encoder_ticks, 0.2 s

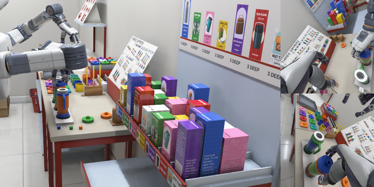R joints 100 18 -93 127 63 -67 67, 372 91 1004, 1 1 -100, 64 77 2, 71, tips 15 4 124, 24 90 125, 5 89 125, -10 41 59, -21 39 54. L joints 101 72 -66 119 103 -82 12, 443 250 1162, 0 0 -100, -77 64 0, 57, tips 15 -10 125, 24 -82 125, 6 -83 125, -9 -40 66, -21 -39 59. Torso joints 670. Base. Camera 228 -1577 1471, 32 90 -29, 95 -32 5
3180,2251,993,3489,2762,1289,2810,71,15,4,124,24,90,125,5,89,125,-10,41,59,-21,39,54,3194,2863,1301,3401,3223,1120,2183,57,15,-10,125,24,-82,125,6,-83,125,-9,-40,66,-21,-39,59,670,0,0,2048

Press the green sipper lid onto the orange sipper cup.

3189,2251,1002,3484,2784,1285,2801,65,15,7,124,23,87,125,6,87,125,-10,42,63,-22,39,55,3194,2863,1300,3402,3223,1121,2183,57,15,-11,125,24,-83,125,6,-83,125,-10,-40,66,-22,-39,59,670,0,0,2048
